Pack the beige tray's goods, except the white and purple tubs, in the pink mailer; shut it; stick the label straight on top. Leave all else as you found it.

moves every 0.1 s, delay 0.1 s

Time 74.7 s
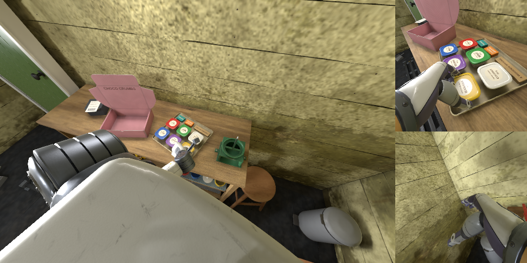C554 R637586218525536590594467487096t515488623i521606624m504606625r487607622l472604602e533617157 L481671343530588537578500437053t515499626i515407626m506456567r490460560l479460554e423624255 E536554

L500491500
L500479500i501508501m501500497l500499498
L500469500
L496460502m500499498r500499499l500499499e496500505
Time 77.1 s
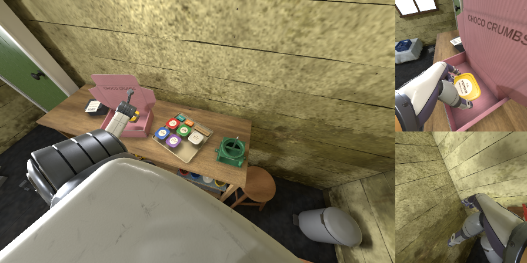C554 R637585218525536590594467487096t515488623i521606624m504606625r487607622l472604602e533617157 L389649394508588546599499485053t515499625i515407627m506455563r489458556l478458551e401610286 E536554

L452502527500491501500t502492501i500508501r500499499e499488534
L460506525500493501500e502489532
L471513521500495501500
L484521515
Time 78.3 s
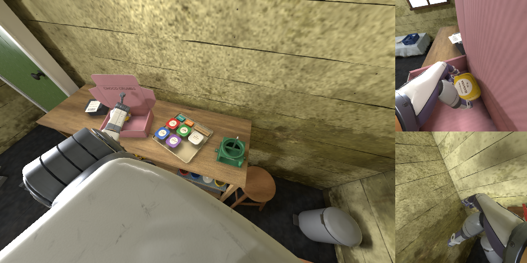C554 R637585218525536590594467487096t515488623i521606624m504606625r487607622l472604602e533617157 L367671409502588547600499498053t515499625i515407627m506455563r490457556l478458551e410608308 E536554

L500502499
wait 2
Lt499494501i500507501
Lt500498500i500502500
Lt500501500i500499500
Lt500502500i500498500
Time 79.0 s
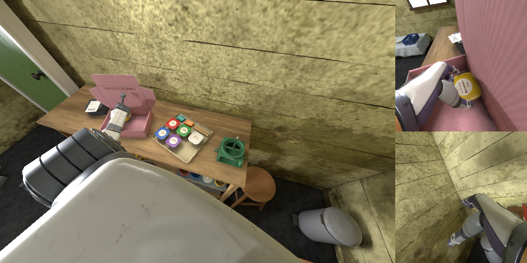C554 R637586218525536590594467487096t515488623i521606624m504606625r487607622l472604602e532617157 L367672409502588547600499498055t516500625i515406626m506455563r490457556l478458551e410608308 E536554

hold
hold
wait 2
L500499500
L500496500
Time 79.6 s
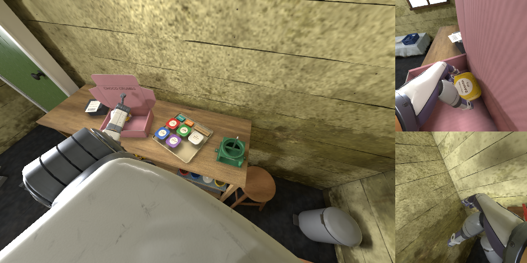C554 R637585218525536590594467487096t515488623i521606624m504606625r487607622l472604602e533617157 L367672409502588547600499498057t516502625i515404626m506455563r490457556l478458551e410608308 E536554

L500491500
L500480499t500502500i500499500m500501504r500501504l501502502
L502471497500501500500t499503499i500497499m500501506l501502503e485496487
L509468493500503500500t499503499m500500506r500502507l501502506
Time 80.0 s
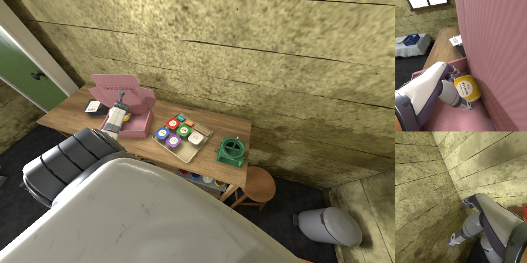C554 R637585218525536590594467487096t515488623i521606624m504606625r487607622l472604602e533617157 L367664408502588547600499498059t516503625i515403626m506456566r490458559l479460553e407607304 E536554

L519472488500505500500t499503499i500498499m500500506
L532482483500507500500i500498500m500500506r500500503
L543493479500510500500r500500502l500500502
L549500476500511500500r500500502l500500502e498510467
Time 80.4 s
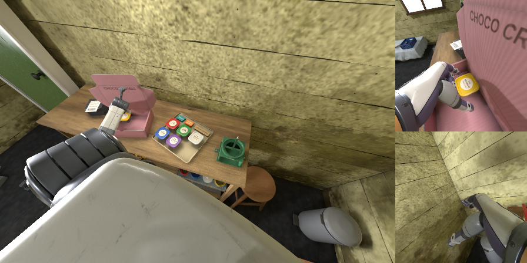C554 R637585218525536590594467487096t515488623i521606624m504606625r487607622l472604602e533617157 L380656402506588547599500488063t515506624i515400625m506456573r490459563l479461558e403610293 E536554

L551503475500512500500e499508468
L551504475500512500500r500500502e501508470
L551504475500512500500e502508473
L552504476500512499500e503507475
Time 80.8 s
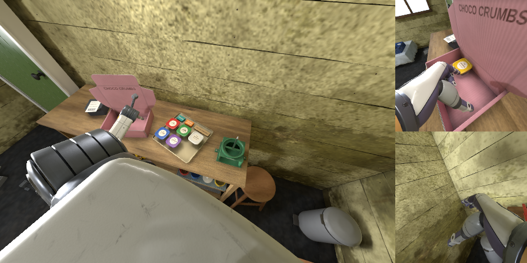C554 R637586218525536590594467487096t515488623i521606624m504606625r487607622l472604602e533617157 L402657391513588545596500471063t515506624i515400626m506456574r490459566l478461559e403613280 E536554

L552504476500513499500e504505477
L552504476500513500500e504505479
L552504475500512500500e505505482
L549505476500511500500e506505484
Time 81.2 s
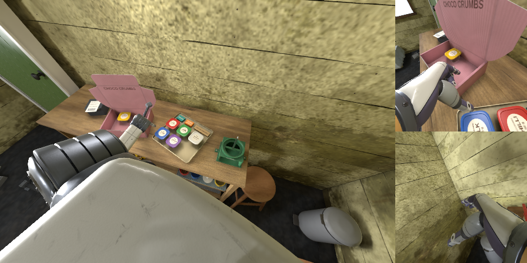C554 R637585218525536590594467487096t515488623i521606624m504606625r487607622l472604602e533617157 L424658380521588542589501454063t515506624i515400626m506456574r490459566l478461559e405616271 E536554

L544506479500511500500e506504487
L535511484499509499500e507504490
L523515489499506499500e506504493
L511514495e505503496
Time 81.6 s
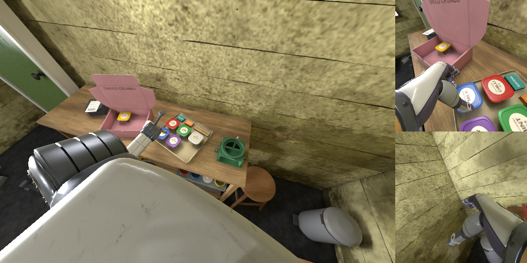C554 R637586218525536590594467487096t515488623i521606624m504606625r487607622l472604602e532617157 L439663373526588538583500444063t515506624i515400626m506456574r490459566l478461559e408618266 E536554

L503511498e503502498
L500506500e501501500
hold
hold
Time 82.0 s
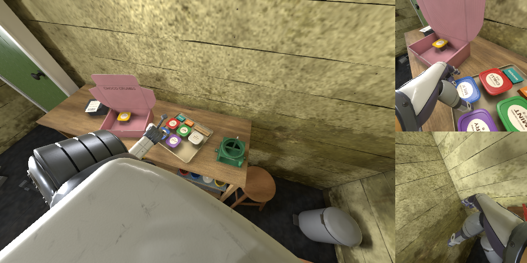C554 R637585218525536590594467487096t515488623i521606624m504606625r487607622l472604602e533617157 L440666372527588538582500443063t515506624i515400626m506456574r490459566l478461559e409618266 E536554

hold
L500505501501500500500
L500509501
L500512501
L500511501
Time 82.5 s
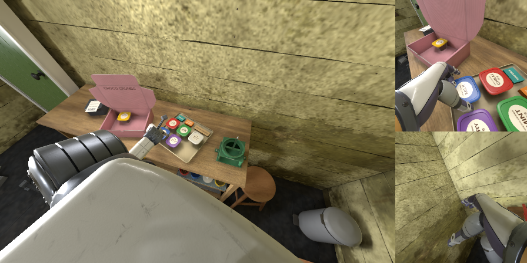C554 R637585218525536590594467487096t515488623i521606624m504606625r487607622l472604602e533617157 L440668373527588539582500443063t515506624i515400626m506456574r490459566l478461559e410619265 E536554

L500508500
hold
hold
hold
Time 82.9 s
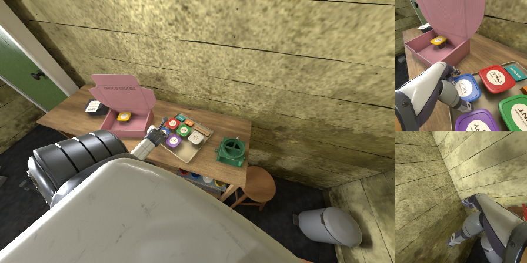C554 R637585218525536590594467487096t515488623i521606624m504606625r487607622l472604602e533617157 L440671373527588539582500443063t515506624i515400626m506456574r490459566l478461559e411619265 E536554

Lt500487500i500509500
hold
Li500509499
Lt500500501i500499500
Lt500496501i500505502m500500499r500500498l501500499
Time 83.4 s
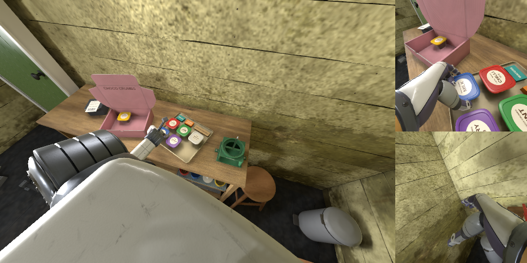C554 R637585218525536590594467487096t515488623i521606624m504606625r487607622l472604602e533617157 L440671373527588539582500443054t515499624i515405625m506456574r490459566l478461559e411619265 E536554

Lt501490501i501509502m500500497r500500497l501500497
Li501511502
Lt501490500m500500497r500500497l501500497
Li500511501m500500497r500500497l501500497
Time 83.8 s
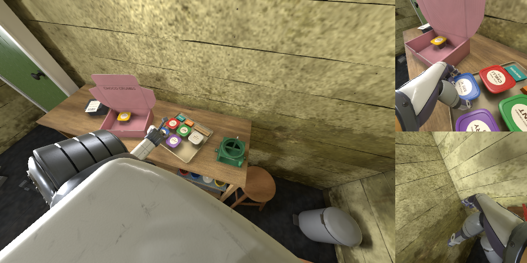C554 R637585218525536590594467487096t515488623i521606624m504606625r487607622l472604602e533617157 L440671373527588539582500443052t515498625i515406626m506456571r490459563l479461556e411619265 E536554

Lm500500497
Lm500500497r500500497l500500498
L500498500
L500495500t500489501i500509501m500500497r500499497l500499498
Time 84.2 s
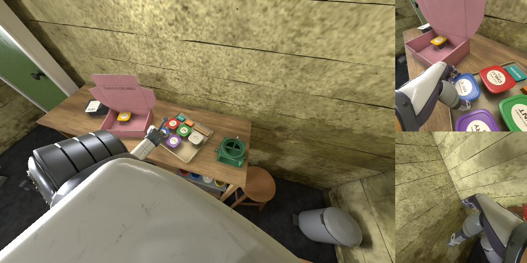C554 R637585218525536590594467487096t515488623i521606624m504606625r487607622l472604602e533617157 L440671373527588539582500443052t515499624i515407626m506456567r490460560l479461554e411619265 E536554

L500488500
L501477500m500500497r500499498e492494503
L499468501r500499498l500499499e489492505
L497461502500499500500e489493507
